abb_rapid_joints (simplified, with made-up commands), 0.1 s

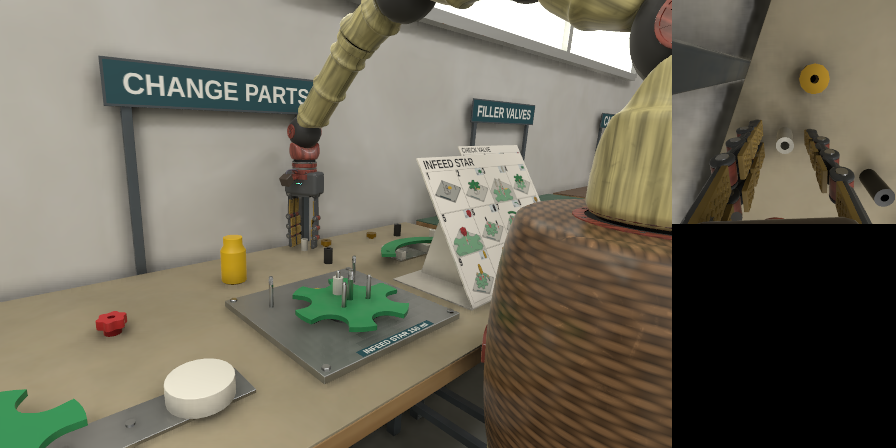R joints 30 57 18 56 0 48 61, 691 -373 850, 0 0 -100, -100 1 0, 45. Torso joints 310. Base. Camera 182 525 1140, 41 -88 -23, -90 -43 2
MoveAbsJ [29.5,57.4,18.5,55.6,0.2,48.3,61.1], v10, fine, tool0;
g_MoveTo 44.7;
Set_torso [310.0];
Set_base [0.0,0.0,0.0];

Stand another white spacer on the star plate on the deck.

MoveAbsJ [29.5,57.6,18.5,55.5,0.2,48.1,61.1], v30, fine, tool0;
g_MoveTo 22.7;
Set_base [0.2,0.0,0.0];
